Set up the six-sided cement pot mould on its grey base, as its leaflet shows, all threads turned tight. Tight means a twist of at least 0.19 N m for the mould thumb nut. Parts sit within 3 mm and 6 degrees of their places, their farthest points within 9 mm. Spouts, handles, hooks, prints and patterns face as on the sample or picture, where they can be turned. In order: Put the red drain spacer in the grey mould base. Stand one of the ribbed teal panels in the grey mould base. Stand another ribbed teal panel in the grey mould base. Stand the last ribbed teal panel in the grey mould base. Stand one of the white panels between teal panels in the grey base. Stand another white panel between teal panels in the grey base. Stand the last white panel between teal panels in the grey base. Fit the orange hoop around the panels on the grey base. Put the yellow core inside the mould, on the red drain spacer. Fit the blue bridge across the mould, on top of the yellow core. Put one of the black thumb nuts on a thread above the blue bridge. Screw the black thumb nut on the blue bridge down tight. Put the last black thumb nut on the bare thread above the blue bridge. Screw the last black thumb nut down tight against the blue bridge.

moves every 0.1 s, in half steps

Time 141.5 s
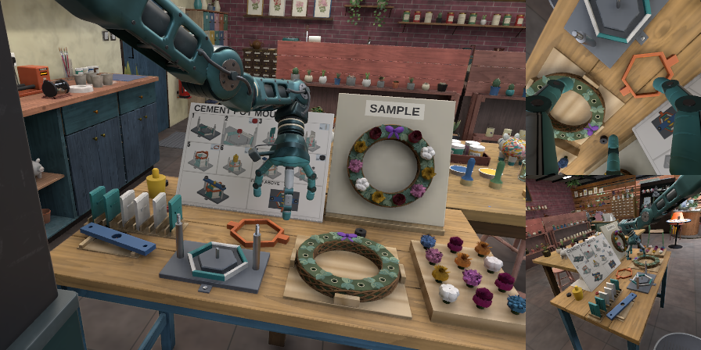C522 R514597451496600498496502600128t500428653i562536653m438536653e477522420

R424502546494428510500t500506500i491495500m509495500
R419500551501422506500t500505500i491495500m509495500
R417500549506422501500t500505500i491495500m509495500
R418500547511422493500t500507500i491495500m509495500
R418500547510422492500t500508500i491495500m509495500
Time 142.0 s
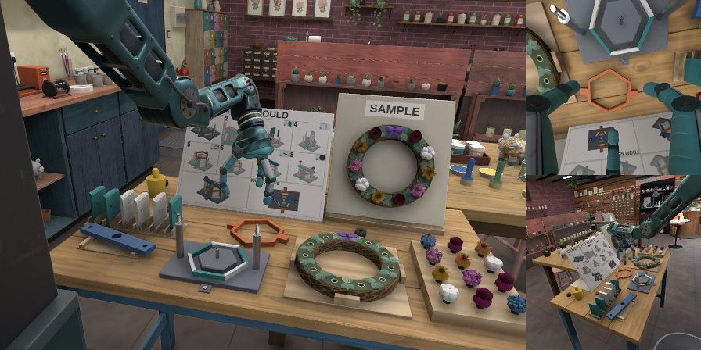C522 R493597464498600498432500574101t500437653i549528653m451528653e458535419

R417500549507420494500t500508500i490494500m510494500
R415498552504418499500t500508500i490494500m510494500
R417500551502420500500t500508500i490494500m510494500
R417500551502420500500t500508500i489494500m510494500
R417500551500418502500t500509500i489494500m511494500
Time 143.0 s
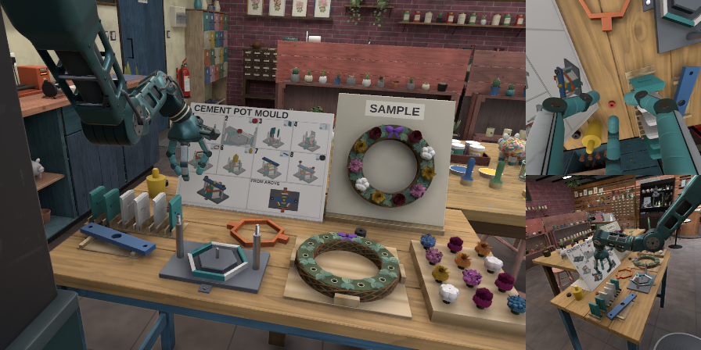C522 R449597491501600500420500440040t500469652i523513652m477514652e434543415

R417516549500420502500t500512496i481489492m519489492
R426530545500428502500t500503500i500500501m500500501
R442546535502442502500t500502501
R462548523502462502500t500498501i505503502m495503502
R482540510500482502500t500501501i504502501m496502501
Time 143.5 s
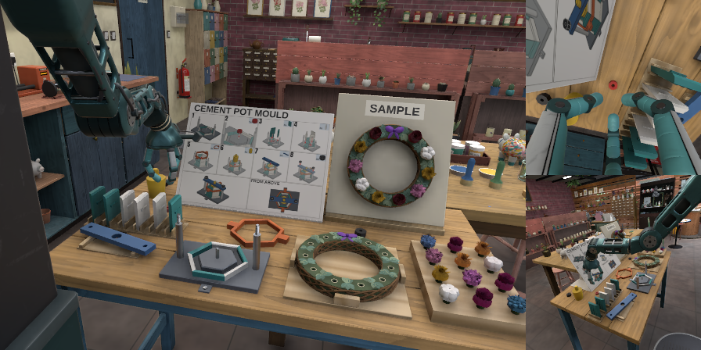C522 R434606500500600500460500408031t500473652i520511652m480511652e430541418

R497524503
hold
hold
hold
hold
R500506500
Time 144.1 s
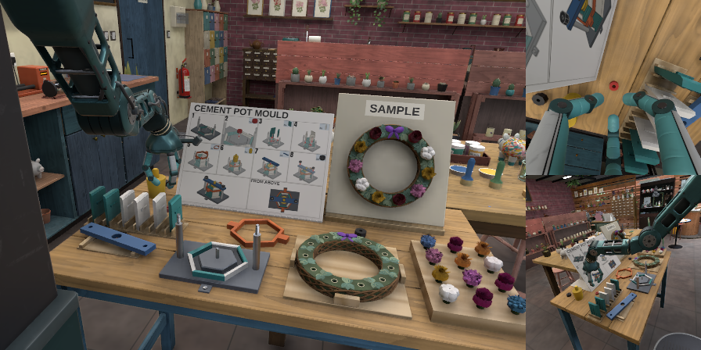C522 R434608500500600500460500408034t500475652i522513652m478513652e430540419

R500520500e500518500
R500532500e500536498
R500536500e500544498
R500524502e500530498
R500510500e500512500
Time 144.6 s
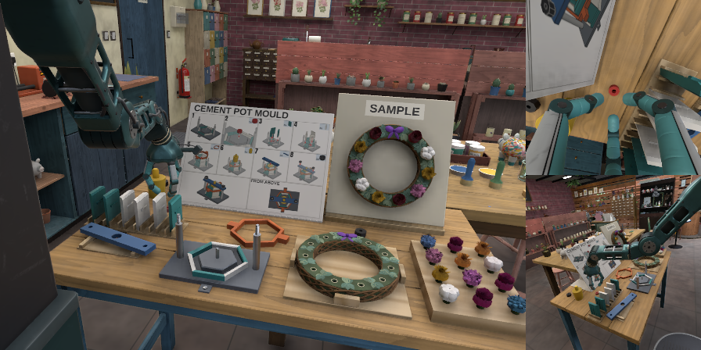C522 R434615500500600500460500408034t500475652i522513652m478513652e430547419

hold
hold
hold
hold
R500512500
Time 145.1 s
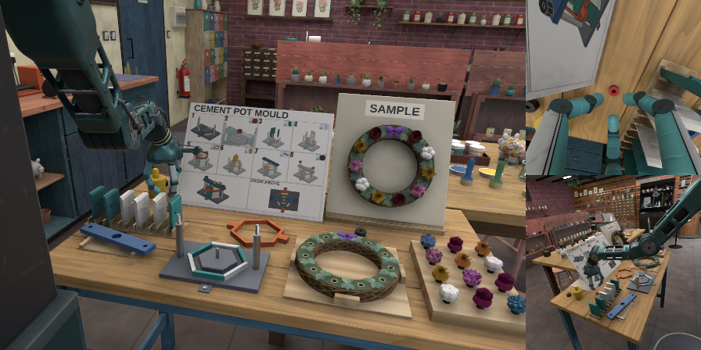C522 R434615500500600500460500408034t500475652i522513652m478513652e430547419

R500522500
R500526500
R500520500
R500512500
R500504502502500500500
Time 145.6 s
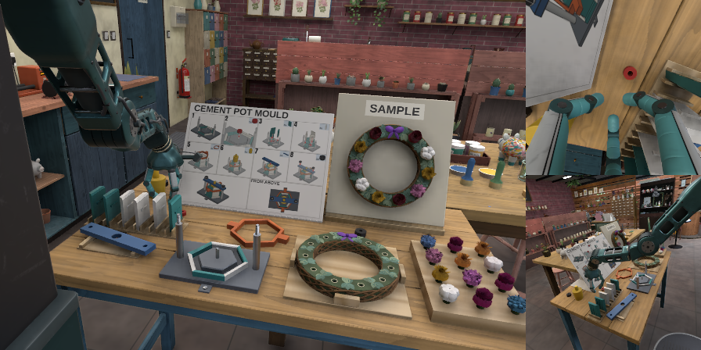C522 R434620500500600500460500408034t500475652i522513652m478513652e430546420

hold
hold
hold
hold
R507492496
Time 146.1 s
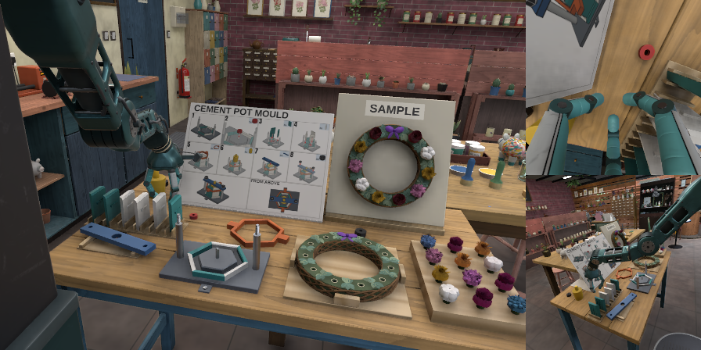C522 R434620500500600500460500408034t500475652i522513652m478513652e430546420

R518484490
R542484478
R562492468
R562502468
R550510475
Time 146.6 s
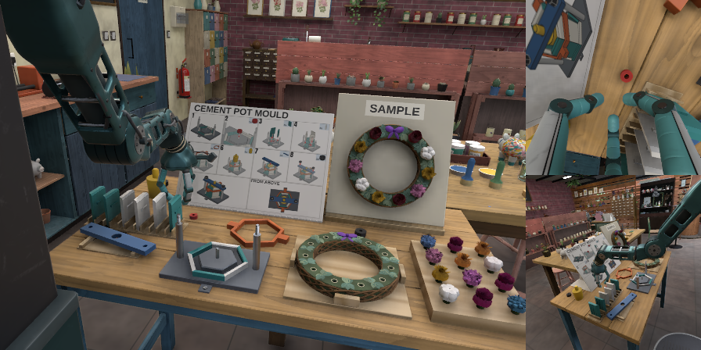C522 R446618494500600501460500408034t500475652i522513652m478513652e434552413

R529514485498500498500
R513514493
hold
hold
R500500500
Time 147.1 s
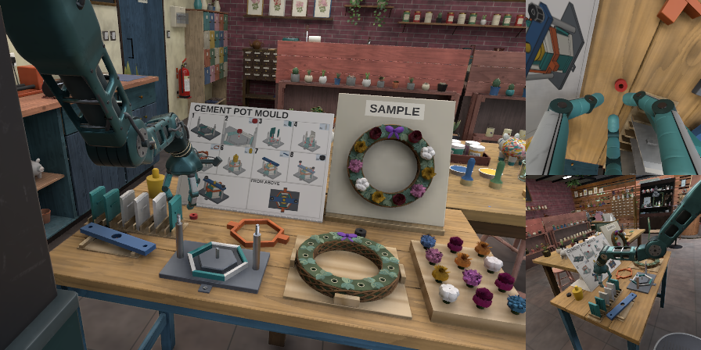C522 R449620493500600499460500408034t500475652i522513652m478513652e436552412

hold
hold
R513500495
R526500488502498502500
R529500485
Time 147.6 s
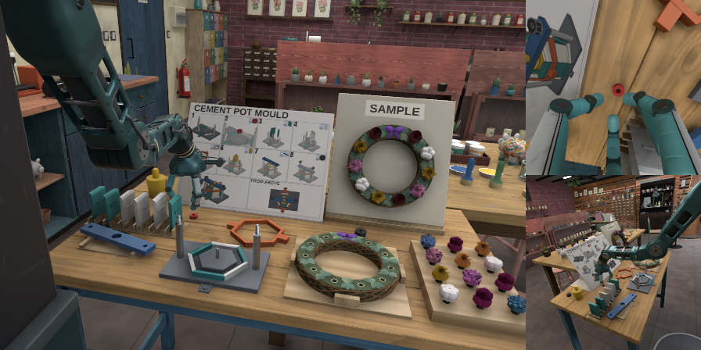C522 R452621491500600500461500408034t500475652i522513652m478513652e437553410

R524502487
R515500493
hold
hold
hold
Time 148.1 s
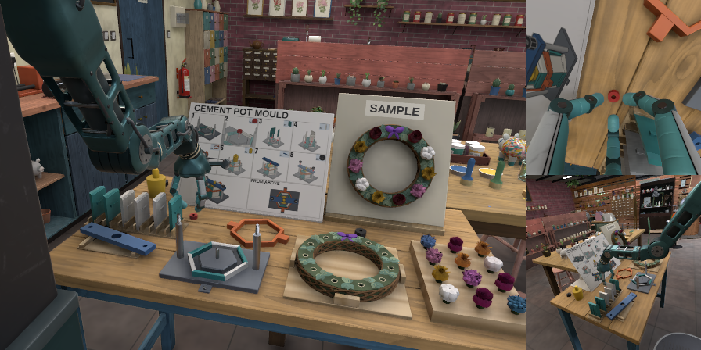C522 R455621490500600501461500408034t500475652i522513652m478513652e438554408

hold
R500506500
R500516500
R498528500498502498500
R498534500
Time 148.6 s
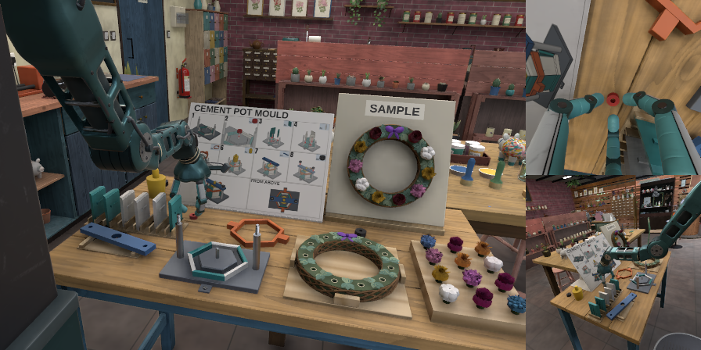C522 R455625490500600499460500408034t500475652i522513652m478513652e438554409

R500530500500500500500
R502522500
hold
R500502500
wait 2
Rt500505500i496498500m504498500
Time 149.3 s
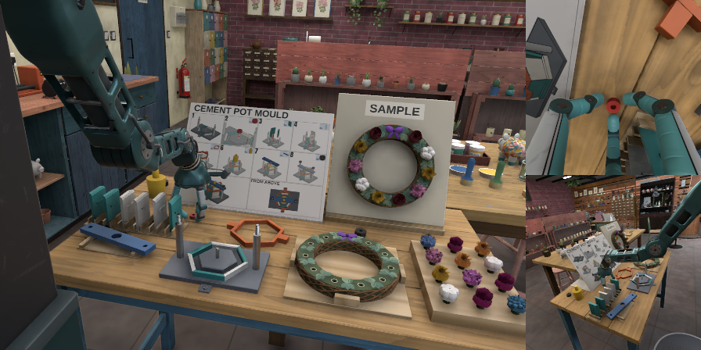C522 R455628490500600500460500408034t500475652i522513652m478513652e439553411

hold
Rt500505500i496498500m504498500
Rt500505500i496498500m504498500
Rt500505500i496498500m504498500
Rt500505500i496498500m504498500
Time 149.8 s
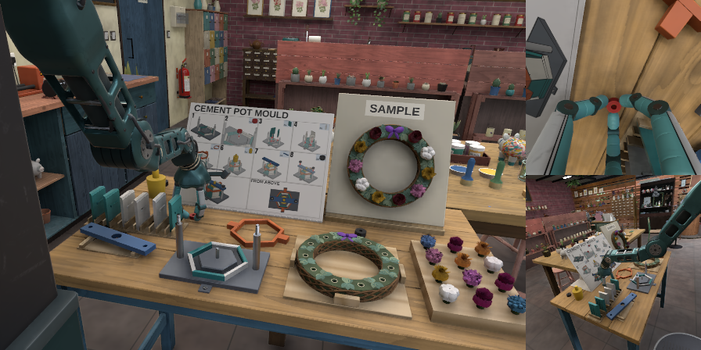C522 R455628490500600500460500408021t500482653i517510653m483510653e439553411

Rt500501500i499500500m501500500
Rt500503498i495497497m505497497
Rt500507496i491495495m509495495
Rt500509496i489494494m511493494
R500494500
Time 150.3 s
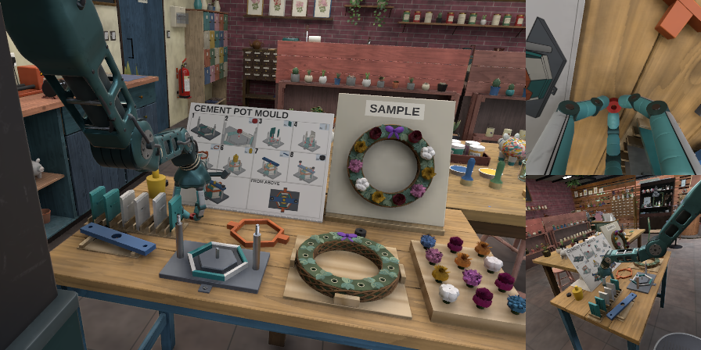C522 R455628490500600500460500408018t500484652i515509652m485509652e439553411

R500480500
R500456500
R500430500
R500412500
R500404498
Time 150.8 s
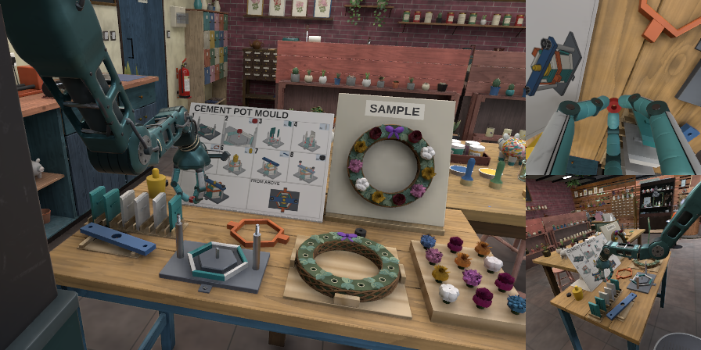C522 R455613490500600500460500408017t500484652i515509652m485509652e438554408

R507412478500512500500
R523428446500532500500
R537452410498550500500
R544478386498562500500
R550496374498568500500
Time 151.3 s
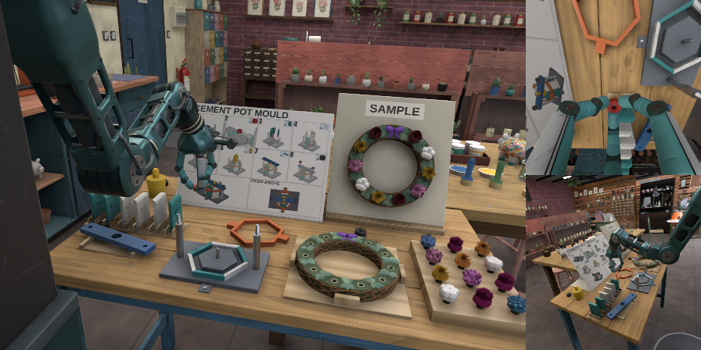C522 R462599470500600501430500429017t500484652i515509652m485509652e438560397

R551502372498570500500
R550506376498570500500
R549512380498568498500
R545524391498562498500
R538542405498554498500
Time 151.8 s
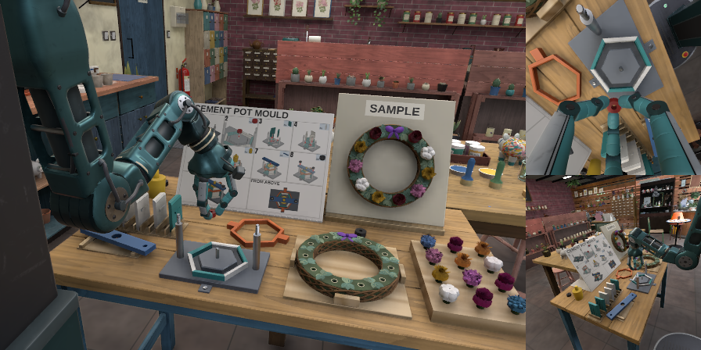C522 R473601442500600501403500475017t500484652i515509652m485509652e437565378

R527554430498538500500
R517558457498522500500
R508550480500512498500
R503534493
R502518500
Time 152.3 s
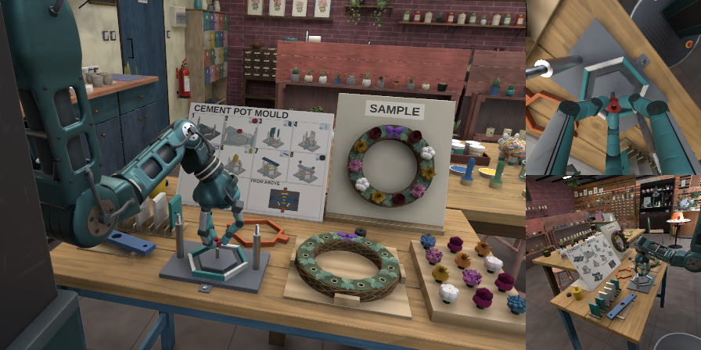C522 R477614432500600500400500495017t500484652i515509652m485509652e434566371

hold
R500502500
hold
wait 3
R502502500
R504506501
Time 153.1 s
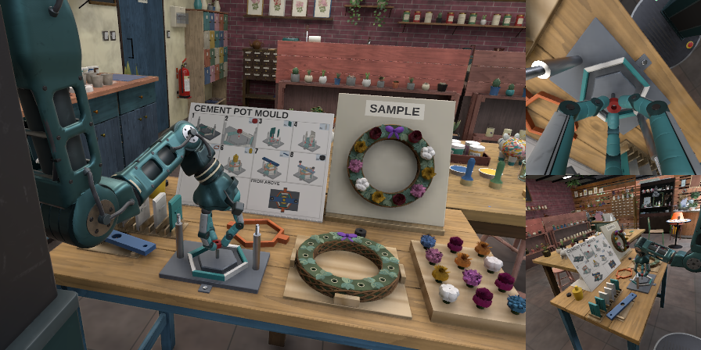C522 R478615432500600500400500495017t500484652i515509652m485509652e434566370

R502508502
R500510500
R500510500
R500512500
R500512500
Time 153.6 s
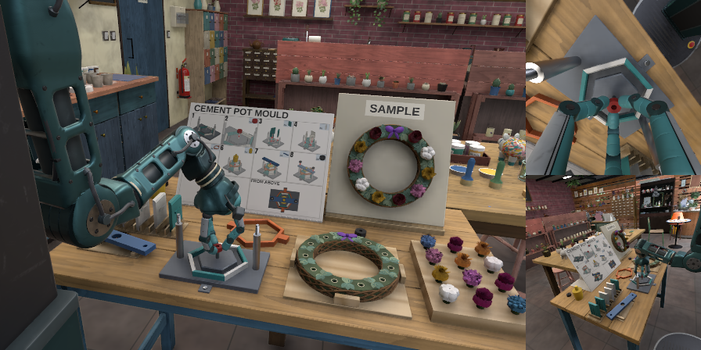C522 R478618432500600500400500495017t500484652i515509652m485509652e434566370

R500512500
R500510500
R500510500
R500512500
R500512500
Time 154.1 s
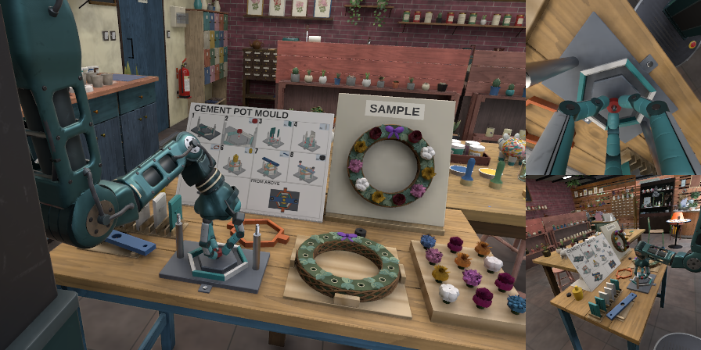C522 R478621432500600500400500495017t500484652i515509652m485509652e434566370

R500510500
R500510500
R500512500
R500510500
R500500500
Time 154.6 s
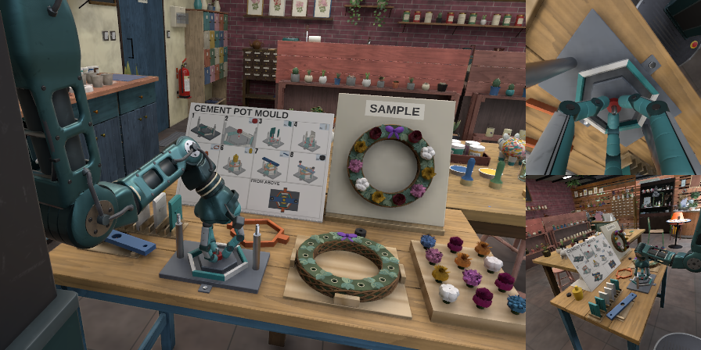C522 R478622432501600501400501495017t500484652i515509652m485509652e434566370

hold
hold
hold
hold
hold
Rt500507497i491496496m510495496
